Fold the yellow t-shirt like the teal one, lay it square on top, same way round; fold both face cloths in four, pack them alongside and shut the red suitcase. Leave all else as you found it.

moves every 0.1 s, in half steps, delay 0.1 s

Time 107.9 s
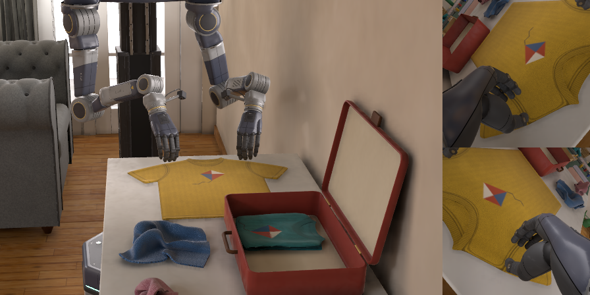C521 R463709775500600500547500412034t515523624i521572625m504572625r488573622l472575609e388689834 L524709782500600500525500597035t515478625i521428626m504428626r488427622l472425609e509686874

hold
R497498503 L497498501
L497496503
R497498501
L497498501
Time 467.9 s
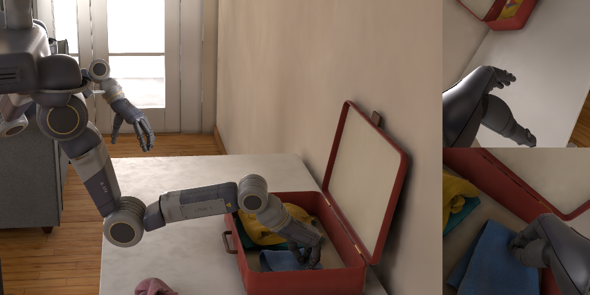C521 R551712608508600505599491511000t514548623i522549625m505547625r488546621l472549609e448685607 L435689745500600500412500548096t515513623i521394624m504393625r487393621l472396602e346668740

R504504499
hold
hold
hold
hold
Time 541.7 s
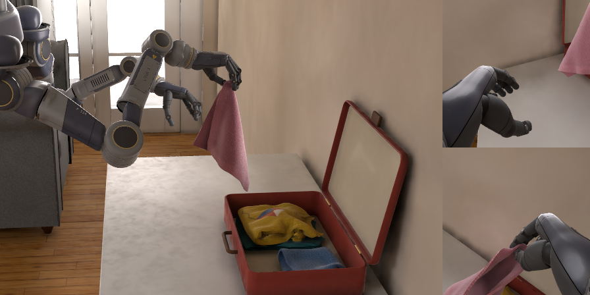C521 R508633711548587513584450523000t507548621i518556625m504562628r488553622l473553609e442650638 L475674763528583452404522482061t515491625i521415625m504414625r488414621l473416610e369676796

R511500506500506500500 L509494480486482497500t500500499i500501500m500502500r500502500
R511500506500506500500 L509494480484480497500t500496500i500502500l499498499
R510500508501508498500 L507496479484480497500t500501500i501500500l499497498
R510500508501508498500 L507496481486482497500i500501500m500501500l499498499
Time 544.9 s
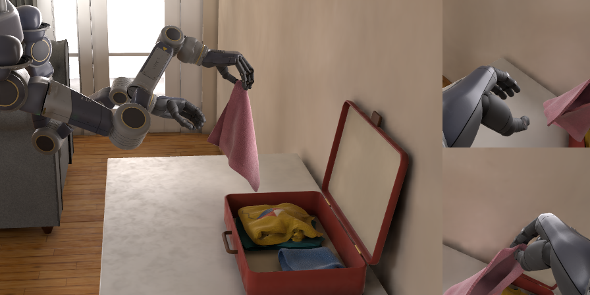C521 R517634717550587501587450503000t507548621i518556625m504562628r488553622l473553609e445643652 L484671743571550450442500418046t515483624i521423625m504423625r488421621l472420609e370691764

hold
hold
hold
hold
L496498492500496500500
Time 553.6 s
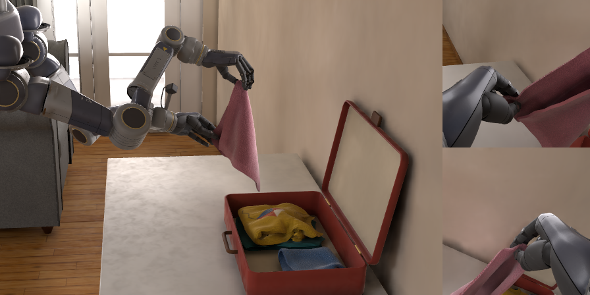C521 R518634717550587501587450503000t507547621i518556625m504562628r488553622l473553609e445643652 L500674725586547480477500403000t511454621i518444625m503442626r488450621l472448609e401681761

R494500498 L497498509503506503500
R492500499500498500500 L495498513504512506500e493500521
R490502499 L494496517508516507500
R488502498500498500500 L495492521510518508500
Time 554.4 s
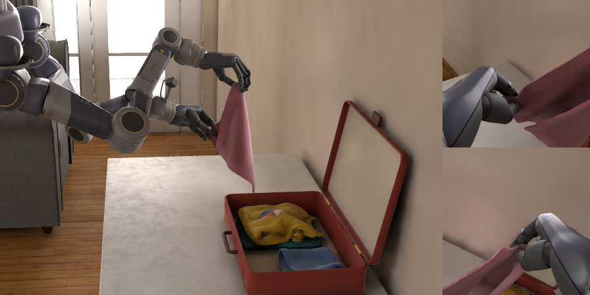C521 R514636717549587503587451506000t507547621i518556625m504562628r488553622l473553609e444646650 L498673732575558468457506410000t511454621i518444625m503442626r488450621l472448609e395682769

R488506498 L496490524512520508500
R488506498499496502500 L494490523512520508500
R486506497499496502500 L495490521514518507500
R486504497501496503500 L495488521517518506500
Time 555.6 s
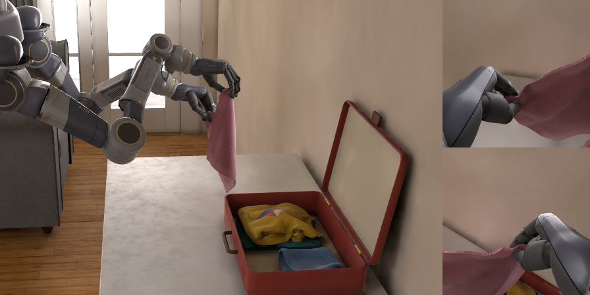C521 R507641717546589507588454515000t507547621i518556625m504562628r488553622l473553609e442651646 L495667747549580465422522441000t512454621i518444625m503442626r488450621l472448609e394674787

R486506497500494500500 L496482518517518506500
R488506498499496502500 L496484518517518506500
R488508498499496502500 L494484517516518503500
R485508499501496503500 L494484517516516501500
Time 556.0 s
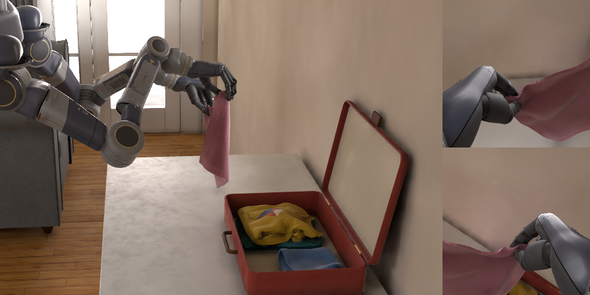C521 R504642717545589508587455518000t507547621i518556625m504562628r488553622l473553609e441653644 L494664751541586470414525456000t512454621i518444625m504442626r488450621l472448609e395669793

R484508499501494503500 L493482514520516498500
R486506497499494502500 L492482512520516496500
R486508497 L492480512518516496500
R485510499500496500500 L493480514518516496500
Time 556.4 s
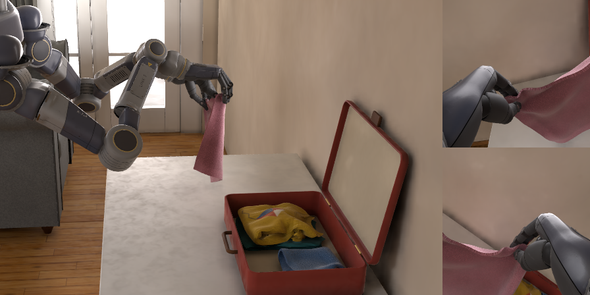C521 R502644717543590510587456521000t507547621i518556625m504562628r488553622l473553609e440655643 L493661755539589478410532471000t512454621i518444625m504442626r488450621l472448609e394665798

R485510499499494502500 L491480514518516496500e493478525
R486508497499494502500 L492480512519516494500e491478525
R484510497499494502500 L492480512519516494500
R484512499499494502500 L492478512518516496500
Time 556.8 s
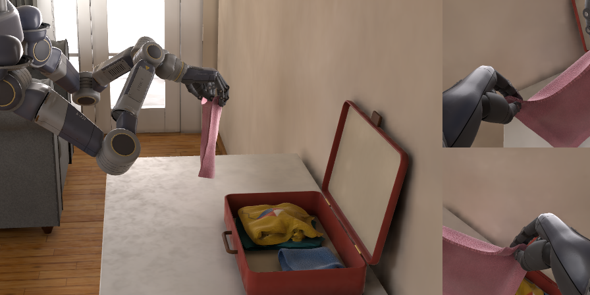C521 R499647717542590512587457525000t507547621i518556625m504562628r488552622l473553609e439657641 L492656758540591486409538487000t512454621i518444625m504442626r488450621l472448609e392661803

R485510499 L492478512518514496500
R486508497500496500500 L492480510517514495500
R489508496499496502500 L490482509514512496500m501511494
R491506497499496502500 L494486506511508498500
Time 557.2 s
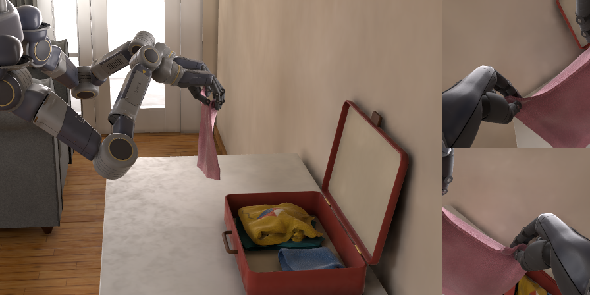C521 R496649717540591513586458528000t507547621i518556625m504562628r488552622l473553609e437659640 L490652761542591493409542503000t512454621i518444625m504442626r488450621l472448609e391657806

R492502497 L496490505509506499500
hold
R499500496
hold
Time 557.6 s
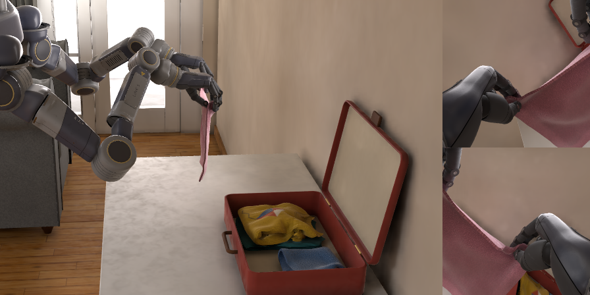C521 R495650718540591513586458530000t507547621i518556625m504562628r488552622l473553609e437660640 L490651762542591496410542509000t512454621i518444625m504442626r488450621l472448609e391656807

hold
hold
hold
hold
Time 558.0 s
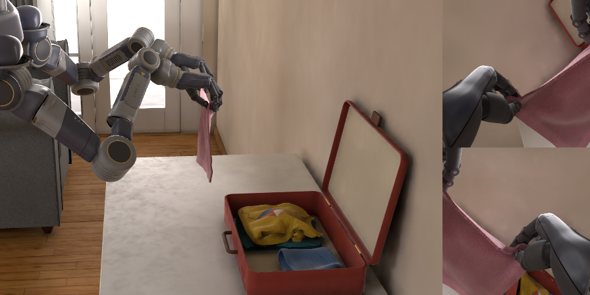C521 R495650718540591513586458530000t507547621i518556625m504562628r488552622l473553609e437660640 L490651762542591496410542509000t512454621i518444625m504442626r488450621l472448609e391656807

hold
hold
hold
hold
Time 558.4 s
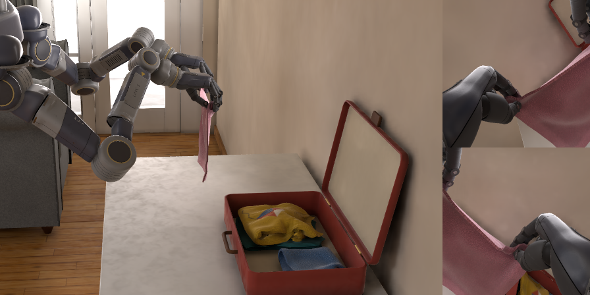C521 R495650718540591513586458530000t507547621i518556625m504562628r488552622l473553609e437660640 L490651762542591496410542509000t512454621i518444625m504442626r488450621l472448609e391656807

hold
hold
hold
hold
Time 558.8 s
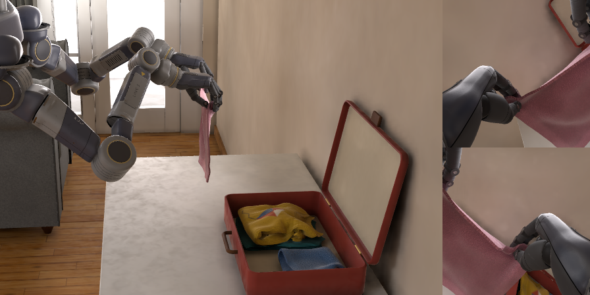C521 R495650718540591513586458530000t507547621i518556625m504562628r488552622l473553609e437660640 L490651762542591496410542509000t512454621i518444625m504442626r488450621l472448609e391656807

hold
hold
hold
hold
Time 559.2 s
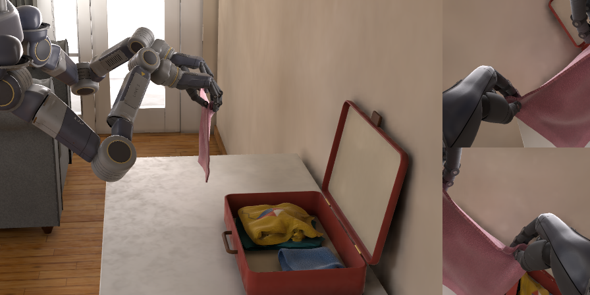C521 R495650718540591513586458530000t507547621i518556625m504562628r488552622l473553609e437660640 L490651762542591496410542509000t512454621i518444625m504442626r488450621l472448609e391656807

hold
hold
hold
hold
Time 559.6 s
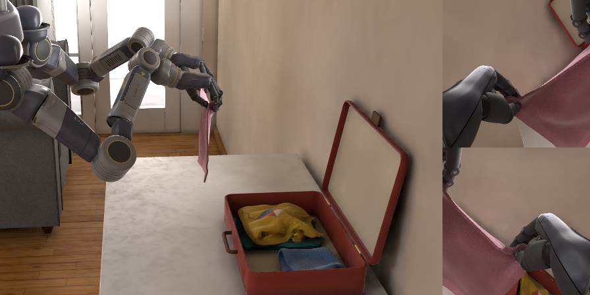C521 R495650718540591513586458530000t507547621i518556625m504562628r488552622l473553609e437660640 L490651762542591496410542509000t512454621i518444625m504442626r488450621l472448609e391656807

R491498495 L489498500
R481498493 L479498499
R470500494 L470498500
R464500494499500502500e497504497 L465500498501498503500
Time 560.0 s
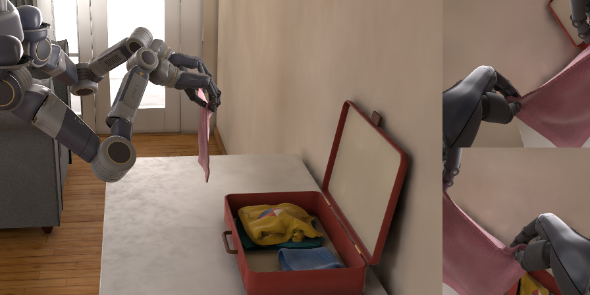C521 R493650718540591514586458530000t507547621i518556625m504562628r488552622l473553609e436660640 L488651762542591496410542509000t512454621i518444625m504442626r488450621l472448609e389656807

R460500494e499502497 L460502499
R460504494 L458506498
R461516497499500504500 L460516501501500504500e471510503
R466526499497500508500 L466524501500500506500e472510501
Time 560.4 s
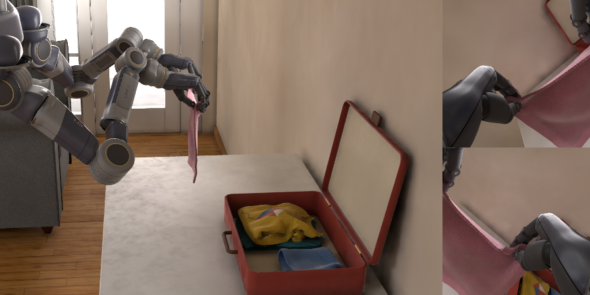C521 R484652717539591514586459530000t507547621i518556625m504562628r488552622l473553609e435663639 L479652761541591496409541509000t512454621i518444625m504442626r488450621l472448609e383659808

R483530500495502507500 L482530502500498506500e482512496
R500530500496502505500 L501532503500498506500
R522528499499500504500 L522528503501500504500
R538524501499500504500 L537524504501500504500
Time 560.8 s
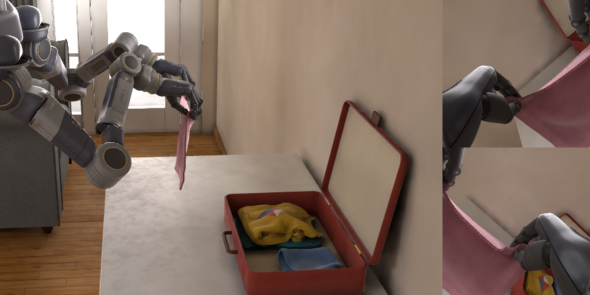C521 R481658718535593511588464530000t507547621i518556625m504562628r488552622l473553609e433665639 L476658762537593496407537509000t512454621i518444625m504442626r488450621l472448609e381662807

R546522501 L545522505
R550520503499500502500 L549520506501498503500
R546520501499500504500 L546522508501498503500
R542522502499500504500 L542522506501500504500
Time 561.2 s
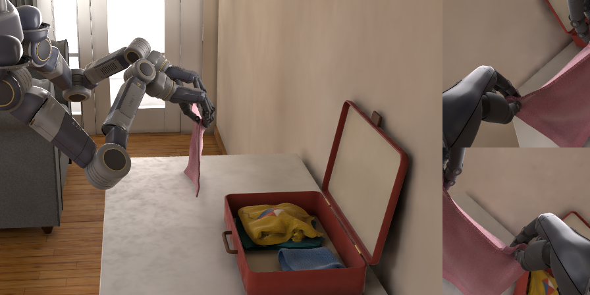C521 R492663719532594511589466531000t507547621i518556625m504562628r488552622l473553609e433664640 L486664763534594497406534509000t512454621i518444625m504442626r488450621l472448609e387661806

R540522501499500504500e508490501 L539522505e527488497
R540522501e510488501 L539522505501498503500e527488497
R540522499499502502500 L540522506501498504500
R540522499499502504500 L539524505
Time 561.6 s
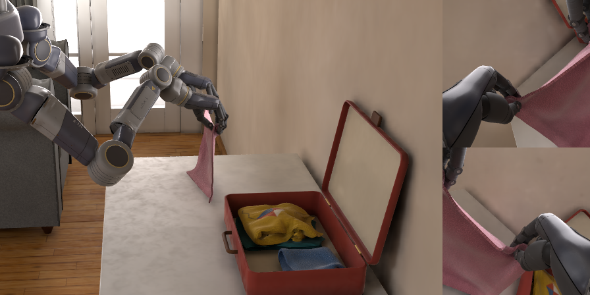C521 R499668720530595510590469531000t507547621i518556625m504562628r488552622l473553609e435663640 L494668764532595497406532509000t512454621i518444625m504442626r488450621l472448609e391659805

R540522501499500504500 L539522505501498503500
R540522501499500504500 L538524507501498504500
R540524501499500504500 L539524505501500504500
R540524501499500504500 L539526505501498504500
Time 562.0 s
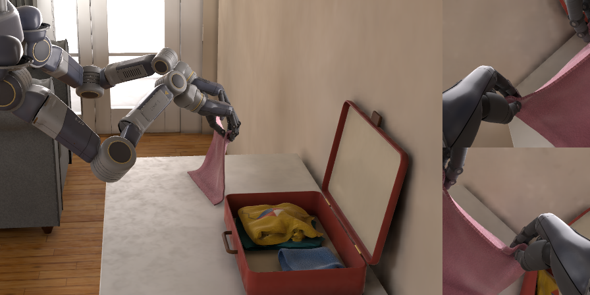C521 R508673721526596509591472531000t507547621i518556625m504562628r488552622l473553609e436661643 L503674765528596497405528509000t512454621i518444625m504442626r488450621l472448609e397657803

R540524501499500504500 L539524505501498504500
R540524501499500504500 L539526505501500504500
R540526499499502504500 L539526505501500504500e532484486
R536528500499502504500 L536528506501498504500e531484483
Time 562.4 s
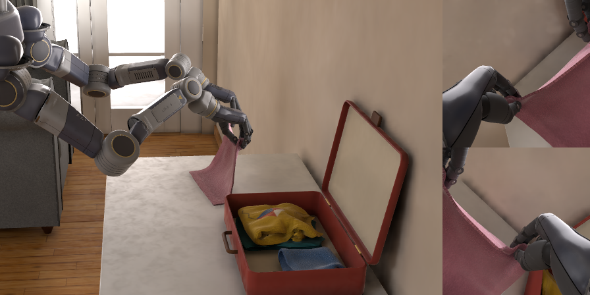C521 R517679722523597508592476532000t507547621i518556625m504562628r488552622l473553609e438658646 L511679766525597497404525509000t512454621i518444626m504442626r488450621l472448609e403655800

R532528499497500503500 L532530505501498504500e530488481
R528530499497500503500 L527532503501498504500
R522532499 L520534503
R516528497 L514530503
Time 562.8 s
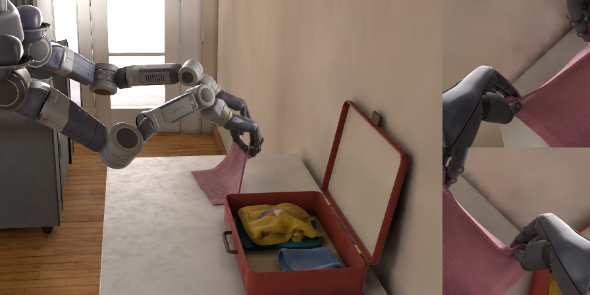C521 R524687723520598506592479532000t507547621i518556625m504562628r488552622l473553609e440655651 L519687767521598497403521509000t512454621i518444626m504442626r488450621l472448609e410653796

R510524495 L506526502
R504518495 L502518501
L500510500
hold
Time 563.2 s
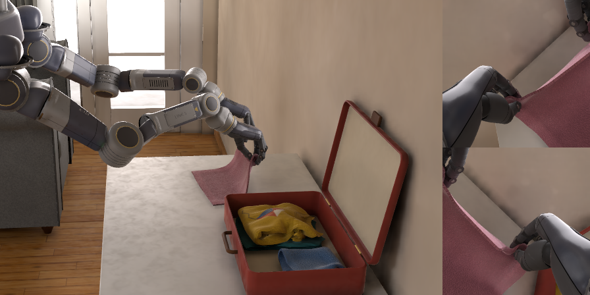C521 R526692723520598506592479532000t507547621i518556625m504562628r488552622l473553609e439655652 L521692767521598497403521509000t512454621i518444626m504442626r488450621l472448609e410654794

hold
R499500496
hold
R498502495 L494500500
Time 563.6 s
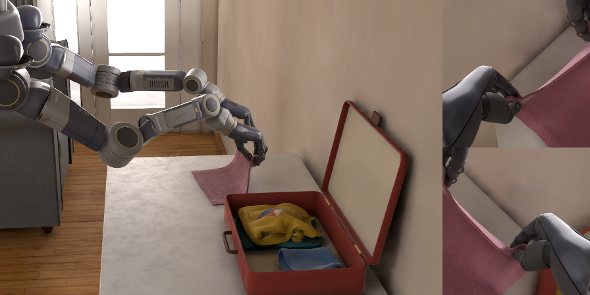C521 R526692723520598507592479532000t507547621i518556625m504562628r488552622l473553609e439656652 L521692767521598497403521509000t512454621i518444626m504442626r488450621l472448609e410654794

R495506496500500500500 L487502500501498498500
R493510495501498498500 L479504499501496496500
R489514494501496496500 L473506499501496496500
R486518493502496494500 L469508498499496496500
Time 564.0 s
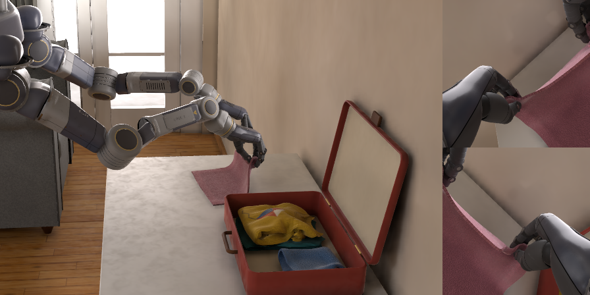C521 R525694723521597508591478534000t507547621i518556625m504562628r488552622l473553609e438658651 L518693767523597498403523508000t512454621i518444626m504442626r488450621l472448609e407657795

R484516492503496492500 L465508496500496494500
R482516492503496492500e488518479 L463510496500494494500e466528505
R480512491503496492500 L463510496500494494500
R478510490503496492500 L465512496501494492500
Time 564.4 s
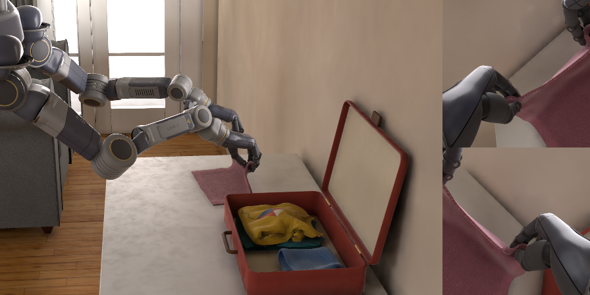C521 R522698723526596511589472536000t507547621i518556625m504562628r488552622l473553609e435663646 L511695765528596499404528504000t512454621i518444626m504442626r488450621l472448609e399664796

R476510490503496492500 L465512496501492492500
R476510490502494494500 L465514496500492494500
R478510490503494492500 L465514496500494494500
R477512492503496492500 L466514494501494492500
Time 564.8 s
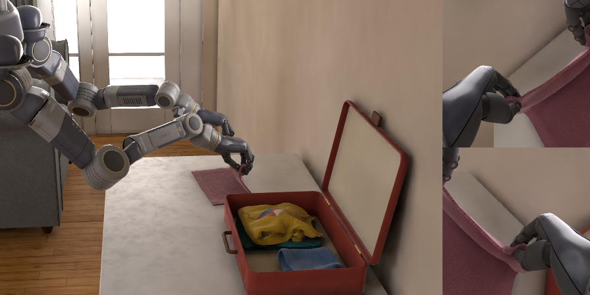C521 R517700722531594514585466539000t507548621i518556625m504562628r488552622l473553609e430668642 L504698764534594500406534500000t512454621i518444626m504442626r488450621l472448609e390672793

R478514490502496494500 L468516495501492492500
R480514491503494492500 L470518496501492492500
R480514491503494492500 L470520496500494494500
R480516491505494493500 L470522496500494494500
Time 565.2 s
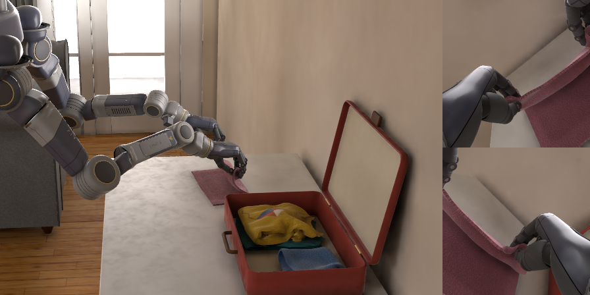C521 R512703721535592518582461542000t507548621i518556625m504562628r488552622l473553609e424674639 L498701763540592502408540496000t512454621i518444626m504442626r488450621l472448609e381679788

R482516492503494492500 L472522495501492492500e462528468
R482518492502496494500 L472522496500492494500e462526468
R482518492502496494500 L473522497500494494500
R484516492502496494500 L475522498500496494500
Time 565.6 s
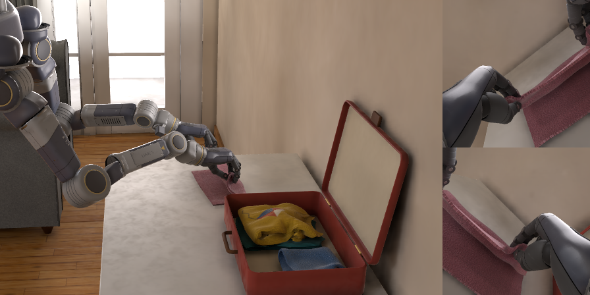C521 R508707721538590521578456544000t507548621i518556625m504562628r488552622l473553609e419678636 L493706762544590503411545492000t512454621i518444626m504442626r488450621l472448609e372685780

R486514493501498496500 L480520497501498496500
R489512494503500499500 L485514499501498498500
R494510494501500498500 L489510500501498498500
R498506495501500498500 L492506499501498498500
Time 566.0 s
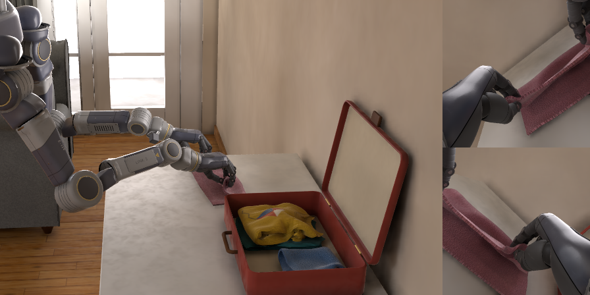C521 R506710720540589523577454544000t507548621i518556625m504562628r488552622l473553609e415680636 L490710762547588504412547492000t512454621i518444626m504442626r488450621l472448609e367688775

R499500496
hold
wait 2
R502500494501500498500 L497500501501498498500
R504502495501500496500 L496502501499498496500
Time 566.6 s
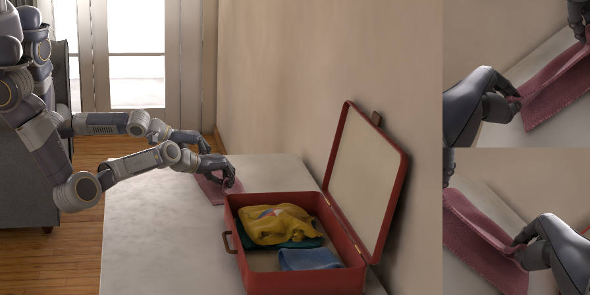C521 R505710720540588524576453544000t507548621i518556625m504562628r488552622l473553609e414681636 L490710761547588505412547492000t512454621i518444626m504442626r488450621l472448609e366689773

R504504495503502492500 L491504501500500494500
R503506497505502491500 L489506500501500492500
R505506498506500489500 L487508500502498488500
R505506498506500489500 L487510500502498488500
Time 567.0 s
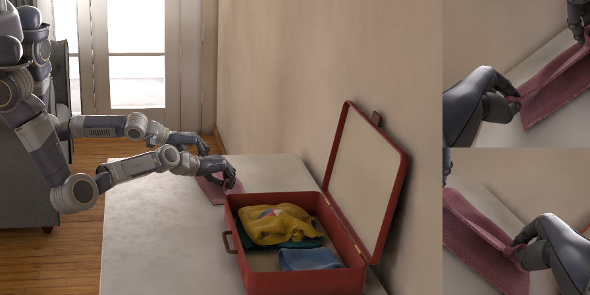C521 R506711720545585526574448543000t507548621i518556625m504562628r488552622l473553609e411683637 L489711761552585505415552492000t512454621i518444626m504442626r488450621l472448609e362690767

R504508495506502489500 L489508500501498490500
R503508497503502491500 L491506501501500490500
R503506497502500494500 L491506501501500492500
R501506496501500496500 L493504502
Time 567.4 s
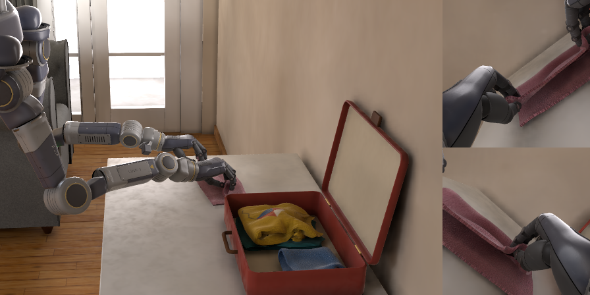C521 R507712721551581529570442541000t507548621i518556625m504562628r488552622l473553609e407685640 L487713761559581506420559492000t512454621i518444626m504442626r488450621l472448609e358692760

L496502501501498498500
hold
hold
hold
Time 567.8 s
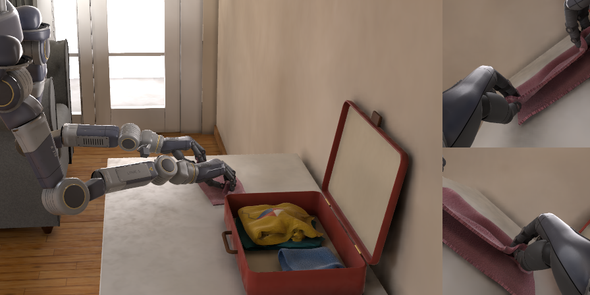C521 R507713721552580530569441541000t507548621i518556625m504562628r488552622l473553609e407686640 L487713761560580506421560492000t512454621i518444626m504442626r488450621l472448609e358692759

R506496496 L499496502499500502500
R508490496499502502500 L503490503499500504500
R513486498496502505500 L509484505498500506500
R518484498495500507500e544474484 L513480506499500508500
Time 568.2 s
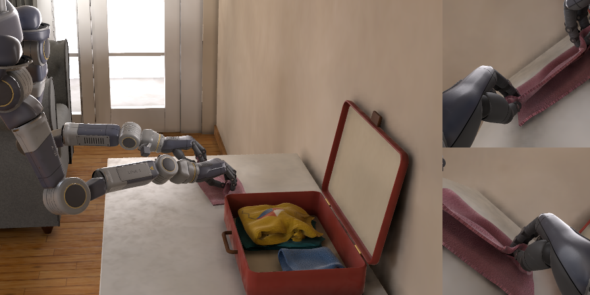C521 R508712721551581529570442540000t507548621i518556625m504562628r488552622l473553609e409684640 L488712761558581505419559492000t512454621i518444626m504442626r488450621l472448609e360691763

R520482498495500509500 L517474506499500510500
R523480500494502511500 L521472507498500512500
R525478500492502510500 L523472508498500512500
R527478501492500510500 L523472506500500513500
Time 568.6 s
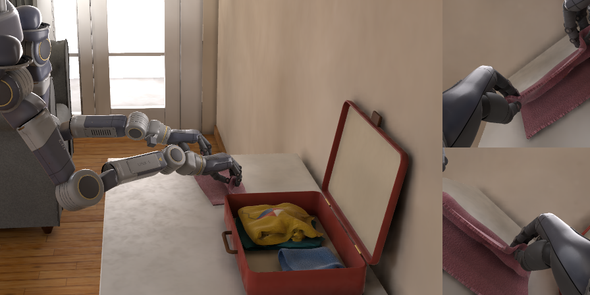C521 R512708722545586526574448543000t507548621i518556625m504562628r488552622l473553609e420677638 L492707762552586504415552493000t512454621i518444626m504442626r488450621l472448609e368688775

R530478500494502511500 L523472506500500513500
R532478500494502511500 L523472506498500512500
R533482503492502510500 L525474507498498512500
R535484504492502510500 L527476507500498513500
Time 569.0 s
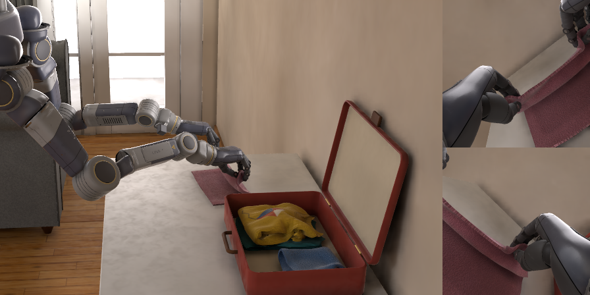C521 R517705723539589522578455544000t507547621i518556625m504562628r488552622l473553609e427671639 L497702763545589503411545493000t512454621i518444626m504442626r488450621l472448609e377683783

R535486504494502511500 L527480507500498513500
R534488501494502511500 L527482507498498512500
R530492500492502510500 L527486507499498510500
R528494499493502508500 L523488506501500509500
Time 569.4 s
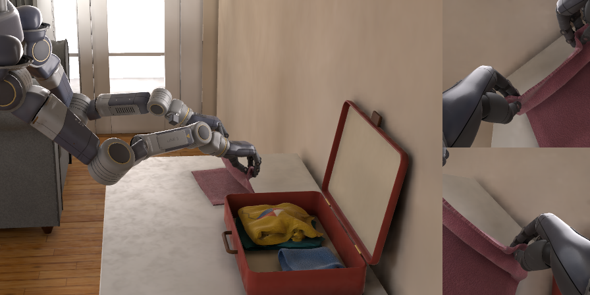C521 R525702725531594517582465545000t507547621i518556625m504562628r488552622l473553609e437660645 L504698764535593502407536492000t512454621i518444626m504442626r488450621l472448609e390675789

R522494499496500505500 L517490506500500506500
R513496498499500504500 L511492504501498504500
R506498494
L499498502499498502500
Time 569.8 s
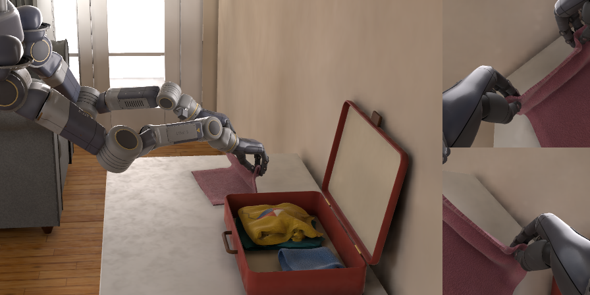C521 R529702726527595515583469546000t507547621i518556625m504562628r488552622l473553609e439656648 L508697764531595503405531493000t512454621i518444626m504442626r488450621l472448609e395672790

hold
hold
R498500495 L493500502501498498500
R494502494499502497500 L489502500
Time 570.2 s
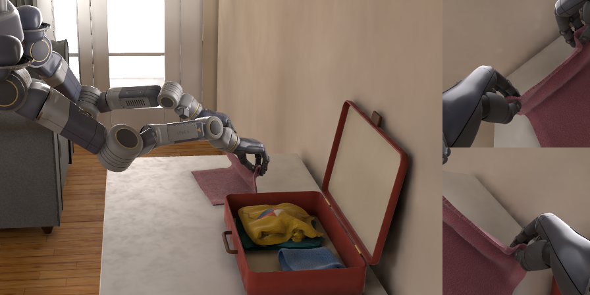C521 R529701726527595515583469546000t507547621i518556625m504562628r488552622l473553609e439656648 L508697764531595502405531492000t512454621i518444626m504442626r488450621l472448609e394672790

R489504490502502494500e495510485 L485506499499500496500
R482504490503500492500 L481508500500500494500
R481506489503500492500 L477510500501498492500e472518495
R479508488505500493500 L477510500501498490500
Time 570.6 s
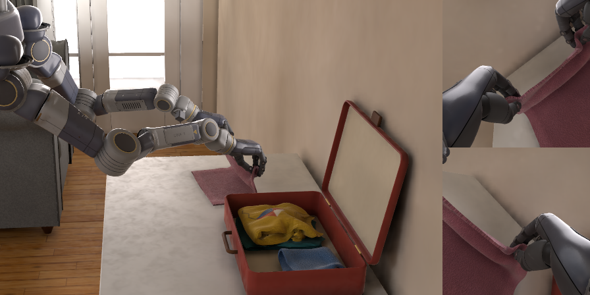C521 R526702725531594517582465546000t507547621i518556625m504562628r488552622l473553609e437660644 L505698764535594502407535493000t512454621i518444626m504442626r488450621l472448609e389675789

R479510488505500493500 L475514498501498492500
R481510489503502492500 L475514498501498492500
R481510489503502491500 L477514498501500490500
R481510489505500491500 L477514498503500491500
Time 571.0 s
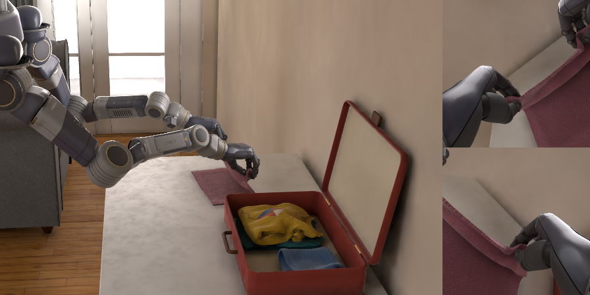C521 R522704724536591520580459544000t507547621i518556625m504562628r488552622l473553609e431667641 L500701763542591503409542492000t512454621i518444626m504442626r488450621l472448609e381681785

R482510490505498493500 L477516498503498492500
R482510490503500492500 L477516498501498492500
R482512490503500491500 L479518499501498492500
R485512488505500491500 L479518499501498492500
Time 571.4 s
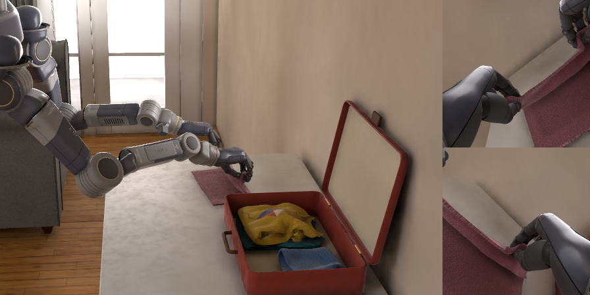C521 R517707723541588523577453544000t507548621i518556625m504562628r488552622l473553609e425673639 L496704763548588504412548493000t512454621i518444626m504442626r488450621l472448609e373686779

R485512488505500491500 L479518499501500490500
R484514490505500491500 L482518498501498490500
R484514490503500491500 L482520498501498490500
R484512490503502491500 L481520500501498490500
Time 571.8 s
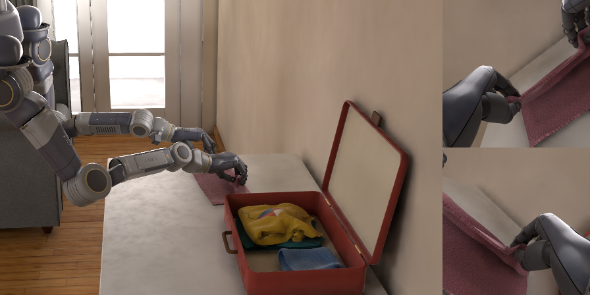C521 R514709723546585527573447543000t507548621i518556625m504562628r488552622l473553609e420678639 L493708762553585504416553493000t512454621i518444626m504442626r488450621l472448609e368689773

R486512491505502493500 L483518500501498492500
R489512490505500493500 L487516500500498494500
R493510491502500494500 L490512499500498494500
R494506492501500496500 L492508499
